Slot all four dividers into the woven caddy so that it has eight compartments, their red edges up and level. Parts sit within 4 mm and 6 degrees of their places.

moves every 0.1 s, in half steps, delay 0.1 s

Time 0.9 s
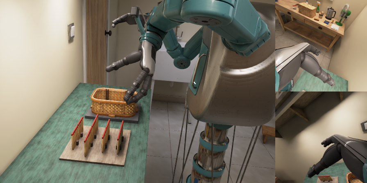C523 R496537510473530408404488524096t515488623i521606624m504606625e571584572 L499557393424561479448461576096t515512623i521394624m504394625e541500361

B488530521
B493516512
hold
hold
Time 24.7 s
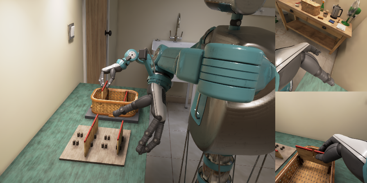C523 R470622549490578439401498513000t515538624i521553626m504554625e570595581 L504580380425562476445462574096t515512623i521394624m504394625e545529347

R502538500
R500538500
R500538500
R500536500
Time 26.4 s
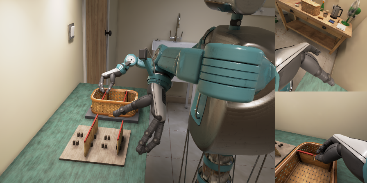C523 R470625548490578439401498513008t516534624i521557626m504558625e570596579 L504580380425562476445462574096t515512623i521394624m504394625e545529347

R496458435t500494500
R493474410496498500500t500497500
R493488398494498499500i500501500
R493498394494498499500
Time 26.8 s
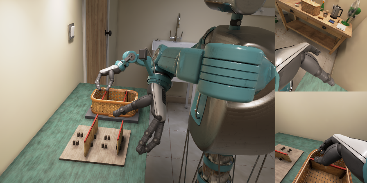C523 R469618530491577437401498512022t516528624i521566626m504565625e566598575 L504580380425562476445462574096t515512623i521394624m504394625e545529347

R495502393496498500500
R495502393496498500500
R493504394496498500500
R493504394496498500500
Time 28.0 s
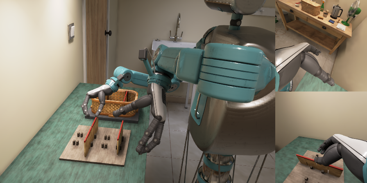C523 R465622470495571430400500507022t515528624i521565626m504565625e551606543 L504580380425562476445462574096t515512623i521394624m504394625e544529347

R499520474498500500500
R500516488
R500510496
hold
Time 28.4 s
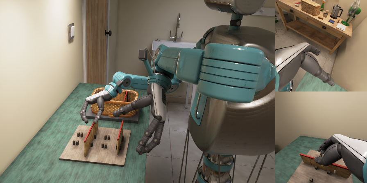C523 R465626466495571430400500507022t515528624i521565626m504565625e550606540 L504580380425562476445462574096t515512623i521394624m504394625e545529347

hold
R500506498
R499516496
R499528492
R500538488t500503500i500496500m500498500
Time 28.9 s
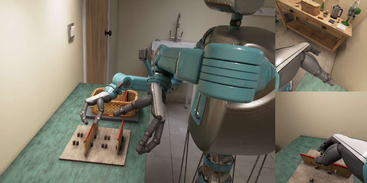C523 R465628466495571430400500507022t515528624i521565626m504565625e551607539 L504580380425562476445462574096t515512623i521394624m504394625e545529347

R500540486t500506500i500493500m500495500
R500536486
R499528490500502500500t500505500i500493499m500495500
R499518494t500505500i500493499m500495500
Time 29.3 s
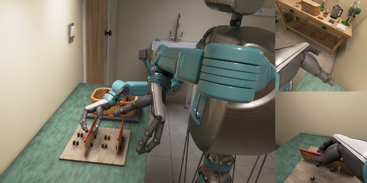C523 R465636463495571430400500507012t516533624i521559626m504561625e552608536 L504580380425562476445462574096t515512623i521394624m504394625e545529347

Rt499505500i500494500m500495500
R500502500t499505500i500495500m500495500
Rt499500500i500500499m500495500
Ri500501499m500495500
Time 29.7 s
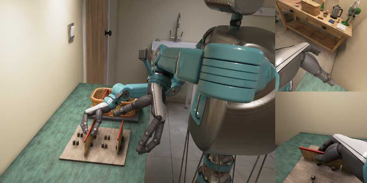C523 R465637462495571430400500508003t515537625i521554626m504555625e552608535 L504580380425562476445462574096t515512623i521394624m504394625e545529347

Rt500506498i500496499m500500499
Rt501512496i499492498m500500498
Rt502516495i499490497m500498498
Ri499490496
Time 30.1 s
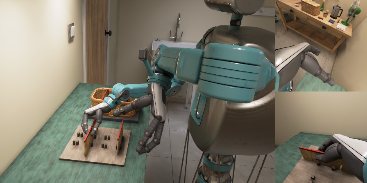C523 R465637462495571430400500508001t515538624i521553626m504554625e552608535 L504580380425562476445462574096t515512623i521394624m504394625e545529347

hold
R500492500t501514495
R500480500i499490496
R498458500
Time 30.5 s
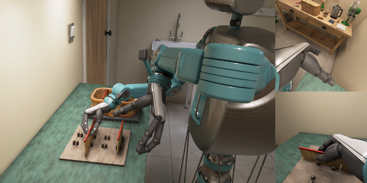C523 R465636462495571430400500508000t515538624i522553626m504554625e552608535 L504580380425562476445462574096t515512623i521394624m504394625e545529347

R498440500
R500420500
R502406502e473474519
R504402517500508500500e477476525
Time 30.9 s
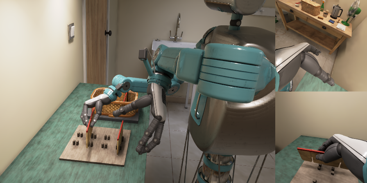C523 R465622462494571430400500508000t515538624i522553626m504555625e548605538 L504580380425562476445462574096t515512623i521394624m504394625e545529347

R508410535500520500500e491488521
R512434552500530500500e508504517
R514458562502534500500e518512516
R516478566502536500500e524516515
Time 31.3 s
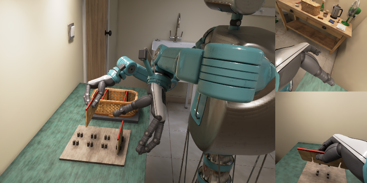C523 R466605471483571432403500524000t515538624i522553626m504555625e549605542 L504581380425562476445462574096t515512623i521394624m504394625e545529347

R514486566500538500500e527518511
R514494566500538500500e527518509
R514498564502538502500e527516507
R514502564502538500500
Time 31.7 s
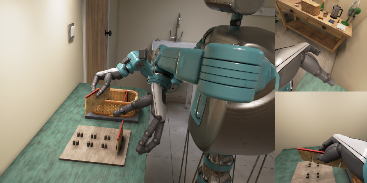C523 R469602486464571439413499550000t515538624i522553626m504555625e555608544 L504580380425562476445462574096t515512623i521394624m504394625e545529347

R514502564502538500500
R514502564502538500500t503513496i498489496m500495498
R512502564502538500500
R512502564502536500500
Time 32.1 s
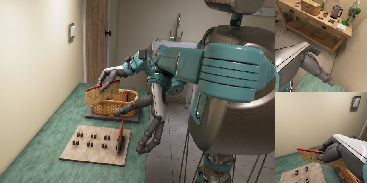C523 R471602500448571452431498572000t515538625i521552626m504555625e560611544 L504580380425562476445462574096t515512623i521394624m504394625e545529347

R512500562502536500500e510506503
R512500564502538500500e508504503
R512500564502538500500e506504501
R512500562502538500500e504502499
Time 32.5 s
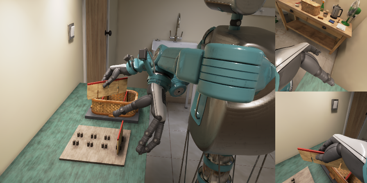C523 R473602515437571469453497588000t515538625i521552626m504554625e562612545 L504580380425562476445462574096t515512623i521394624m504394625e545529347

R513502560502538500500
R511502558502536500500
R509504554502532500500
R506504545502526500500
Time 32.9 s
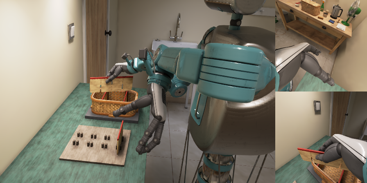C523 R475603528431571488479496598000t515537625i521552626m504554625e562613544 L504580380425562476445462574096t515512623i521394624m504394625e545529347

R505504537500522500500
R506504531500520500500
R505506527502516500500e499498506
R505508525502514500500
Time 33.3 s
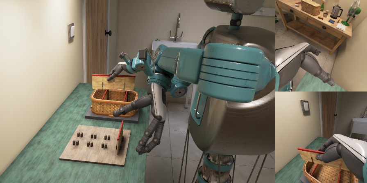C523 R477604537429571499495496600000t515537625i521552626m504554625e562613544 L504580380425562476445462574096t515512623i521394624m504394625e545529347

R503510525500516500500
R503518523500514500500
R504522519500512500500
R502522512
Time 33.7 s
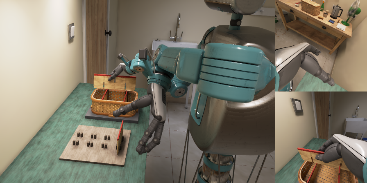C523 R478607542430571507505495600000t515537625i521552626m504554625e564613544 L504580380425562476445462574096t515512623i521394624m504394625e545529347

R501516504
R500510500
R500506500m501497499
R500502500
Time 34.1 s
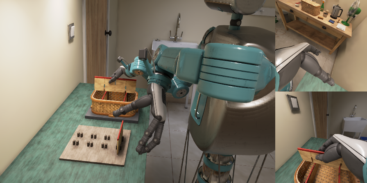C523 R478610543430571508507495600000t515537625i521552626m504554625e565614544 L504580380425562476445462574096t515512623i521394624m504394625e545529347

hold
hold
R500500500500504500500
R500502500498506500500
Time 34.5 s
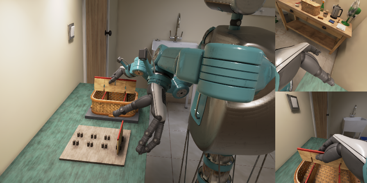C523 R478610543430571509508495600001t515538625i521552626m505554626e565614544 L504580380425562476445462574096t515512623i521394624m504394625e545529347

R498504498496510498500
R498508500494512497500
R498512500494510497500
R500516500496508498500
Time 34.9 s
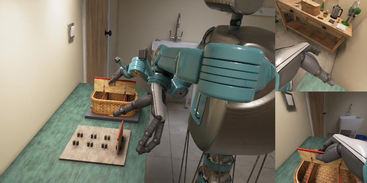C523 R477612543432572511515499599001t515538625i521552626m505554626e563614541 L504580380425562476445462574096t515512623i521394624m504394625e545529347

R502520500
R502524500e507504505
R500524498
R500518500
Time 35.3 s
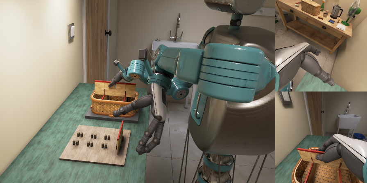C523 R478617543432573512517499598000t515538625i521552626m505554626e564615540 L504580380425562476445462574096t515512623i521394624m504394625e545529347

R498510500
hold
hold
R500502500t503516495i499488495m500496498
R500504500498502500500t503517493i499487494
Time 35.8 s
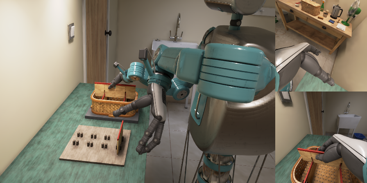C523 R478618543433573512517499598000t515538625i521552626m505554626e565615540 L504580380425562476445462574096t515512623i521394624m504394625e545529347

R500508500
R500510500498502500500t504518493
R500510500
R500512500t504517494
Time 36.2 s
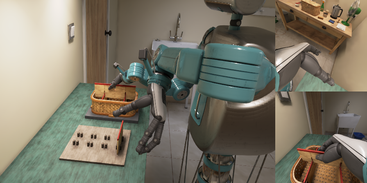C523 R478619543433573512519501598000t515538624i522551625m505554625e565615540 L504580380425562476445462574096t515512623i521394624m504394625e545529347

R500512500
R500512500
R500510500
R500510500
